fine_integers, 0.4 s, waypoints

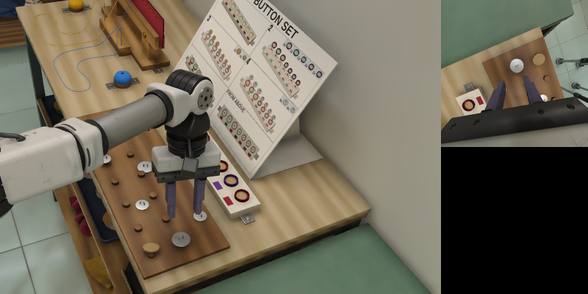R 730 -47 64, 3 -26 -97, -95 -30 5, 38. Camera 716 -663 774, 8 74 -67, 100 -2 10
73002,-4698,6395,23703,-17354,2594,3773

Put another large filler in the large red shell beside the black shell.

67760,-8281,5555,22014,-17542,3976,3773
